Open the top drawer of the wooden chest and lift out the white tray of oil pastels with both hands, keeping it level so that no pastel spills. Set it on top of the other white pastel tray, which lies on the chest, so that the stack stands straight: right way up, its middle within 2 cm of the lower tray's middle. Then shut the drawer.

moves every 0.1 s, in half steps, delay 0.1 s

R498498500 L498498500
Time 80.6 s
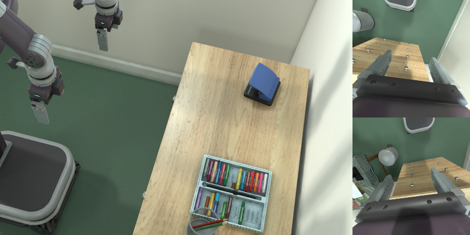C557 R431771431500600500525500597094e385662438 L464790514499600500524500597094e424676523

E499492
E496476
E494463
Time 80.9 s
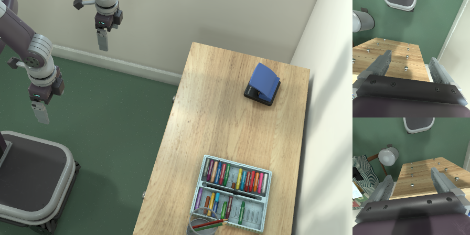C557 R431771431500600500525500597094e385662438 L464790514499600500524500597094e424676523

E494465
hold
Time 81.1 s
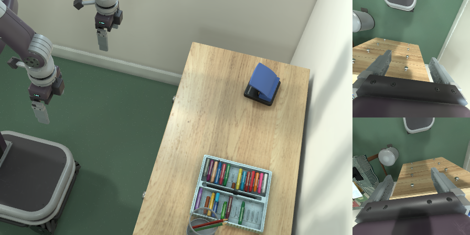C557 R431771431500600500525500597094e385662438 L464790514499600500524500597094e424676523

hold
hold
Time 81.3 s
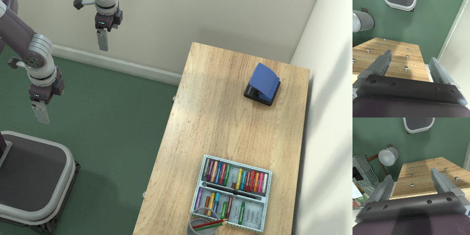C557 R431771431500600500525500597094e385662438 L464790514499600500524500597094e424676523

hold
hold
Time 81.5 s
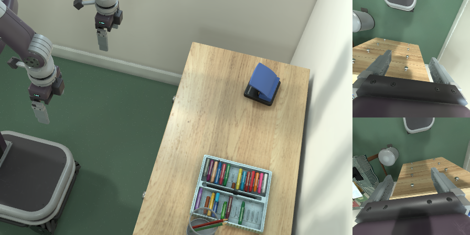C557 R431771431500600500525500597094e385662438 L464790514499600500524500597094e424676523

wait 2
R498502500 L498502500
R498510500e500512500 L498510500e500512500
R498522500e500524500 L498522500e500524500
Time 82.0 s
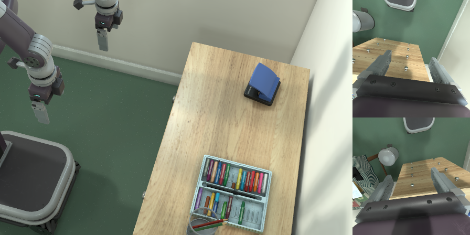C557 R431771431500600500525500597094e385663438 L464790514499600500524500597094e424676523

R496532501e498534500 L498532500e498534500
R498540500e502540500 L498540500e502542500
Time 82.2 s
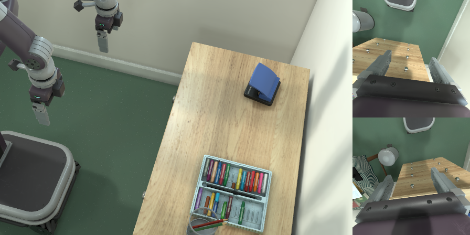C557 R431774431500600500525500597094e385665438 L464793514499600500524500597094e424678523

R498550500e506546499 L498548500e506546499
R498548499e506546499 L498548500e504546499
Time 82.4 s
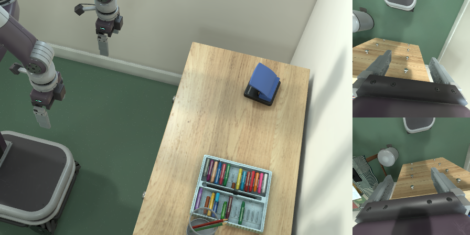C557 R431779431500600500525500597094e385669438 L464797514499600500524500597094e424683523

R498546499e504544499 L498544500e502546500
R496542501e502542500 L498540499e500542500
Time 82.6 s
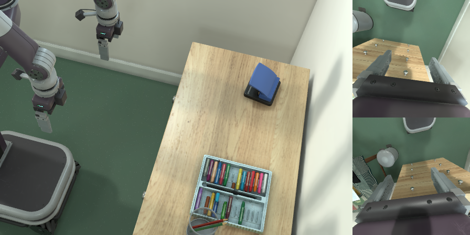C557 R431784431500600500525500597094e386675438 L464803514499600500524500597094e425688523

R496538501e498540500 L496538499e500540500
R498536500e498540500 L496538501e500540500
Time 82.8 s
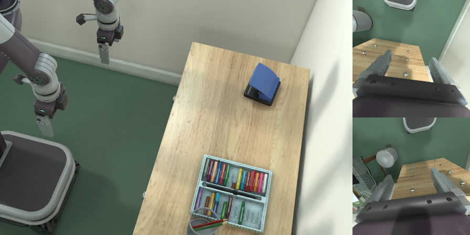C557 R431789431500600500525500597094e386679438 L464808514499600500524500597094e425693523

R498540500e502542500 L498540500e500542500
R498542500e502542500 L500542500e502544500
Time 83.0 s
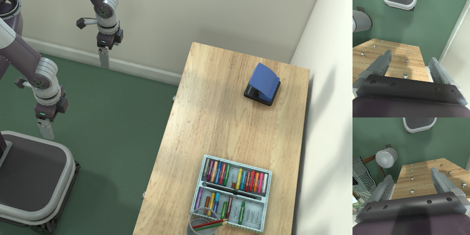C557 R431793431500600500525500597094e386684438 L464812514499600500524500597094e425697523

R498538500e500542500 L498538500e500540500
R498538500e500542500 L498538500e498540500
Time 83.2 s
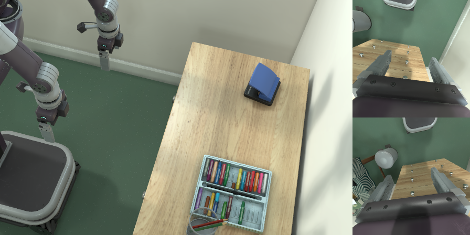C557 R431798431500600500525500597094e386688438 L464817514499600500524500597094e425702523

R498538500e500542500 L498538500e498540500
R498540500e502542500 L498540500e500542500
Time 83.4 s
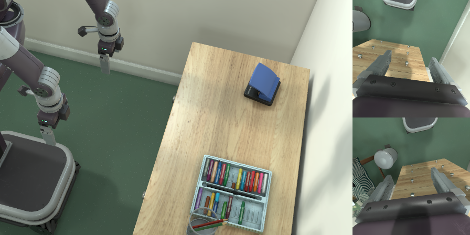C557 R431803431500600500525500597094e386693438 L464821514499600500524500597094e425706523

R498538500e500542500 L498538500e500540500
R498540500e500542500 L498540500e500542500
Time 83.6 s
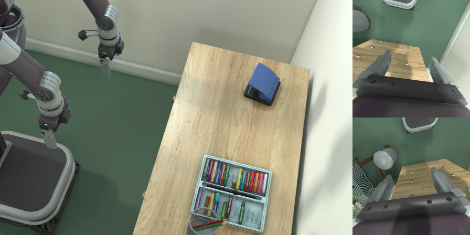C557 R431807431500600500525500597094e386697438 L464826514499600500524500597094e425711523

R498542500e502544500 L498542500e502544500
R498542500e502544500 L498540500e500542500
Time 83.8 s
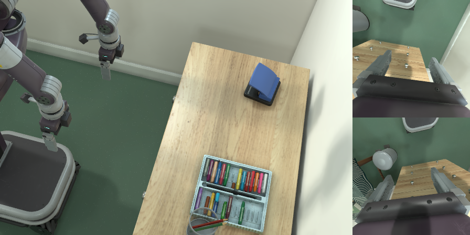C557 R431812431500600500525500597094e386702438 L464830514499600500524500597094e425715523

R498534500e496540501 L498534500e496538501
R498524500e492534500 L498524500e492532502
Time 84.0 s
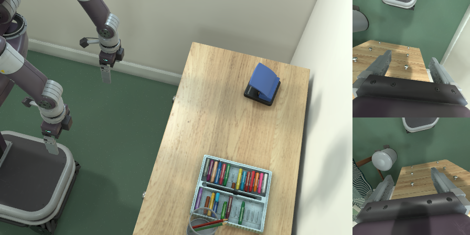C557 R431816431500600500525500597094e386707438 L464835514499600500524500597094e425720523

R498514499e494520501 L498514500e496520501
R498504499 L498504500
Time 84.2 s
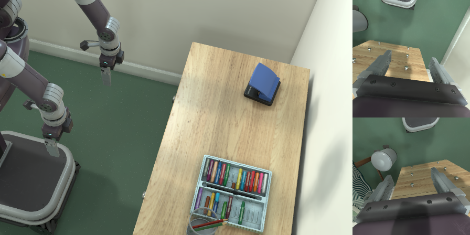C557 R431819431500600500525500597094e385710438 L464838514499600500524500597094e424724523

hold
hold
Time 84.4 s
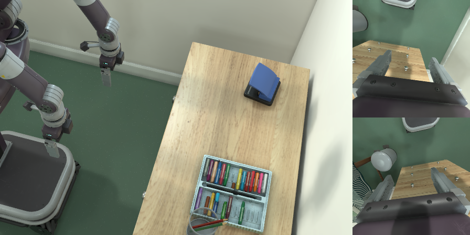C557 R431820431500600500525500597094e384711438 L464838514499600500524500597094e424724523

hold
hold
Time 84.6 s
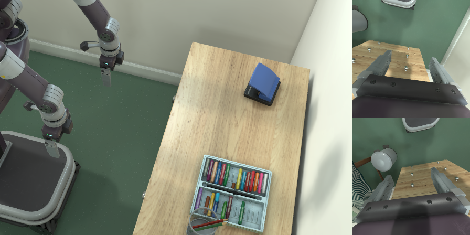C557 R431820431500600500525500597094e385711438 L464838514499600500524500597094e424724523

R507496494503524495460 L517504494492498494486
R517492487506550492460 L539508490486496487500
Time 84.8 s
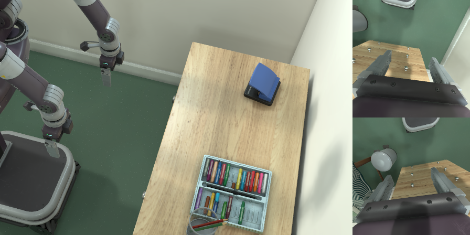C557 R431820431500600500525500597094e385711438 L464839514499600500524500597094e424724523

R527490483508566490460 L551510489482496484500
R532488480509576487460 L556512486479496482500
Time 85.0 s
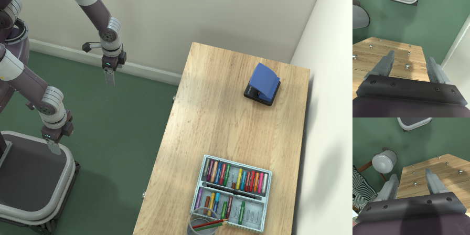C557 R433819430503600502542497591054e385711437 L468840513504600495523504597080e425726524

R535486477511584487460 L564514484476496479500
R537484474515590486485 L572512482474494478500
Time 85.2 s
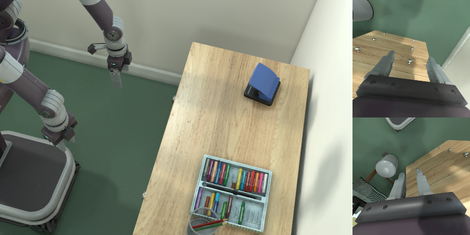C557 R437818428508600504565492575015e384711436 L474841512510599488522510597080e428728525

R537484474519594487500 L578512483471494476500
R539484474524596488500 L581514484470494472500
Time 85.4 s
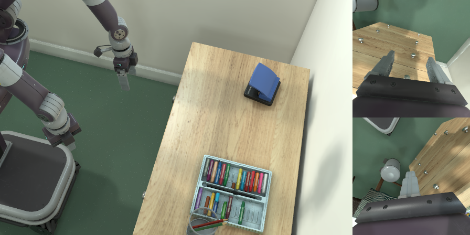C557 R441817425515599506586485548000e384711434 L482843510518596479521518596080e430731527

R541486473528596489500 L586514483470492472500
R541484473531594490500 L588514480470492472500
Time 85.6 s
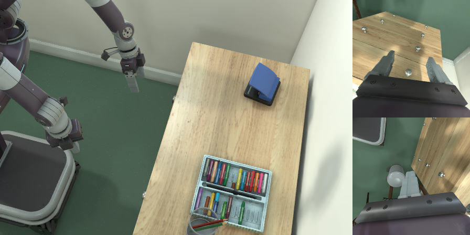C557 R446815422521597508597478513000e384712432 L491845508527591469521526594080e432737529

R539484474533592492500 L587522478473494474500
R539484476537590493500 L583528477476496479500
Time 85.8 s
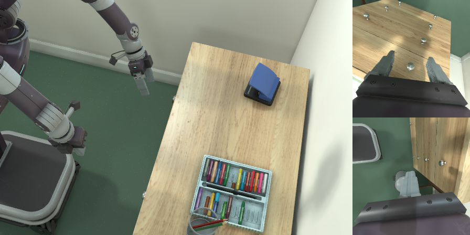C557 R450813419528596510594475476000e385712430 L501847506536585461520534592080e435744531

R539482476540590494500 L569532479484496485500
R539482474542588496500 L555532480
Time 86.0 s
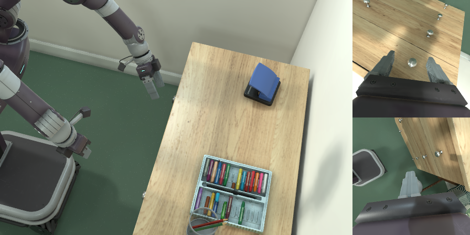C557 R455812416534593513579479442000e386713428 L510850503542578454522540589080e438753531

R535484475544582495500 L543528481
R534484477542574496500 L533526484
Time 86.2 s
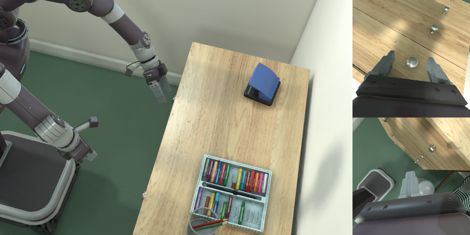C557 R459810413540591515554490417000e387714426 L516854501545576453522542588080e441760531

R530486480541566498500 L528522487
R524488482534556498500 L522518490
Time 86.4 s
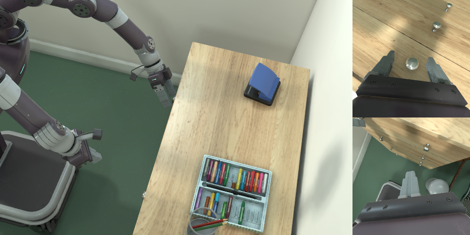C557 R463809410546587517528504404000e388715424 L520857499545576453522542588080e444765530

R514492490520534497500 L511508495
R503494497 L501500498
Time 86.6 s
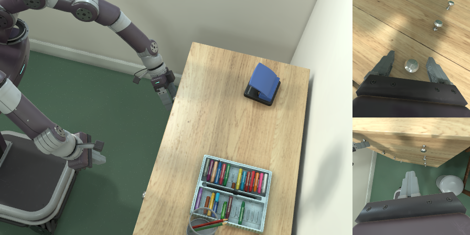C557 R466808408550585518507517402000e389715423 L523860498545576453522542588080e446768529

R498496500500500500500
L498498500498500499500
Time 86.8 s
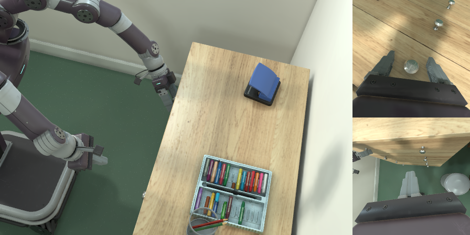C557 R467807408551584518501520402000e389715423 L523860498545576453522542588080e446769529

hold
hold
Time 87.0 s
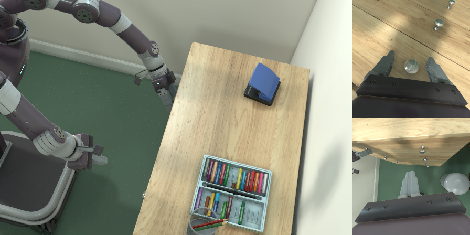C557 R467807408551584518502520402000e389716423 L523860498546575452522542588080e446769529

hold
hold
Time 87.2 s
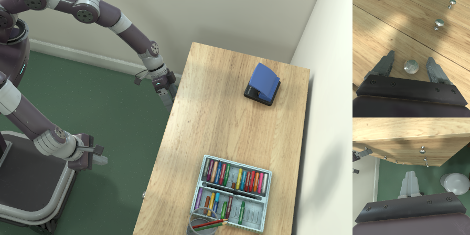C557 R467807408551584518502520402000e389716423 L523860498546575452522543588080e446769529

R496498501 L496496501
R494498501
hold
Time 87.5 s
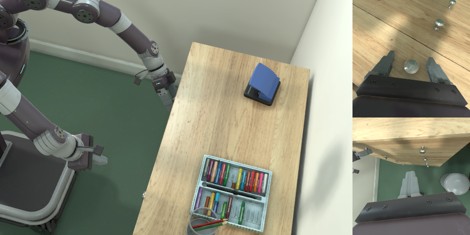C557 R467807408551584518502520402000e389715423 L523860498546575452522543588080e446769529

hold
hold
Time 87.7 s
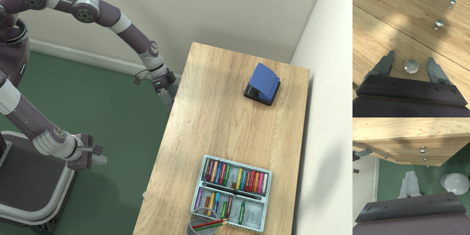C557 R467807408551584518502520402000e389715423 L523860498546575452522543588080e446769529

L502500500500500500460
L506502500500500500460
L504502501502500500460
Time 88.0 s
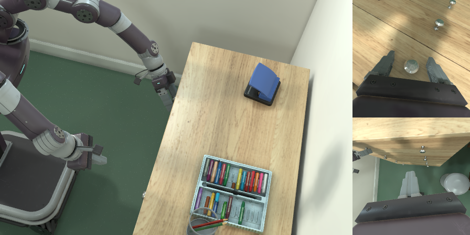C557 R467807408551584518502520402000e389715423 L523860498546575452522543588073e446769529

L500500500500500500460
R498498500 L498498499500500500490
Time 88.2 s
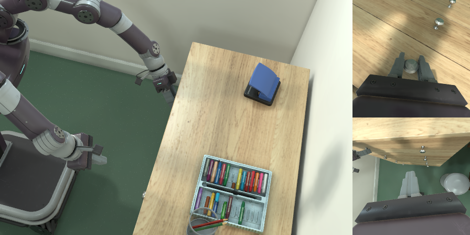C557 R467807408551584518502520402000e389715423 L524860498546575452522542588034e446770529

L496498499500500500490
L480498503500500500490
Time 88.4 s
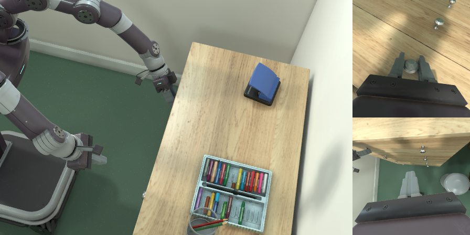C557 R467807408551584518502520402000e389715423 L524860498546575452522542588034e446770529

L459498508
L432500515
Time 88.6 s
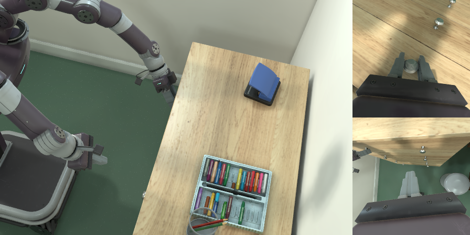C557 R467807408551584518502520402000e389715423 L524860498546575452522542588034e446769529

L414500519
L399500523
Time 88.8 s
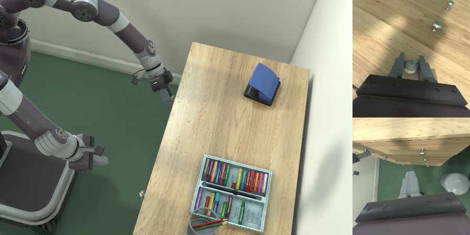C557 R467807408551584518502520402000e388715423 L519860499547574453522542588034e442766530

L391500525
L385502526e449468517
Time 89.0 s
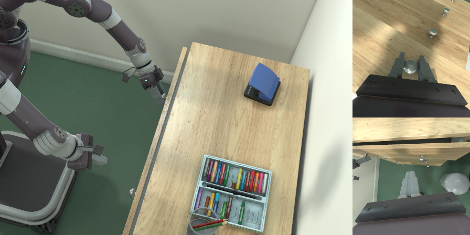C557 R467807408551584518502520402000e388715423 L510860502547574453522542588034e437763531

L385502526
L385504526
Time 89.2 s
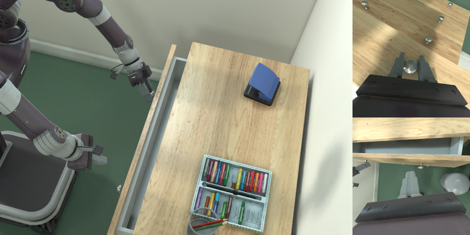C557 R467807408551584518502520402000e388715423 L498860505547574453522542588034e430760533

L383504527500504506500
Re504504499 L383506527e463472515
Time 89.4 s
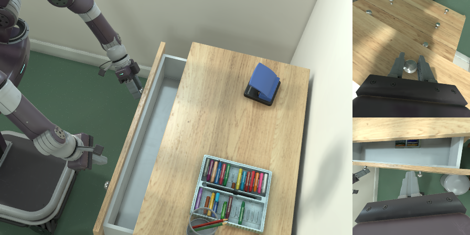C557 R467807408551584519502520402000e389715423 L487860508547574452522542588034e423757535

Re504506499 L385508526e476472518
Re502506500 L385508526e484474520
